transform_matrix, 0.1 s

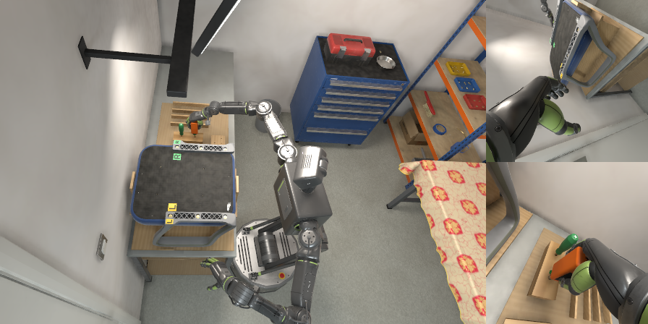R 477 -645 923, 6 3 -100, 96 -28 4, 36, tips 11 22 123, 21 71 125, 5 74 125, -13 63 120, -27 68 109. L 488 303 1166, 58 0 -81, 2 100 1, 73, tips 15 -3 125, 21 -91 126, 4 -91 125, -13 -91 122, -27 -92 108. Base. Camera 567 560 2486, -19 -50 -84, -98 15 13
right matrix: 0.282 0.958 0.055 0.477 0.958 -0.284 0.034 -0.645 0.048 0.043 -0.998 0.923; gripper: 0.036; thumb: 0.011 0.022 0.123; index: 0.021 0.071 0.125; middle: 0.005 0.074 0.125; ring: -0.013 0.063 0.120; little: -0.027 0.068 0.109
left matrix: -0.813 0.019 0.582 0.488 0.024 1.000 0.001 0.303 -0.582 0.015 -0.813 1.166; gripper: 0.073; thumb: 0.015 -0.003 0.125; index: 0.021 -0.091 0.126; middle: 0.004 -0.091 0.125; ring: -0.013 -0.091 0.122; little: -0.027 -0.092 0.108
base: 0.000 0.000 0.000

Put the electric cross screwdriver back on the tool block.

right matrix: 0.281 0.958 0.055 0.477 0.958 -0.283 0.033 -0.645 0.048 0.043 -0.998 0.918; gripper: 0.021; thumb: 0.018 0.064 0.106; index: 0.020 0.045 0.117; middle: 0.005 0.059 0.120; ring: -0.012 0.061 0.120
left matrix: -0.813 0.019 0.583 0.488 0.024 1.000 0.000 0.303 -0.582 0.014 -0.813 1.166; thumb: 0.015 -0.002 0.125; ring: -0.013 -0.091 0.121
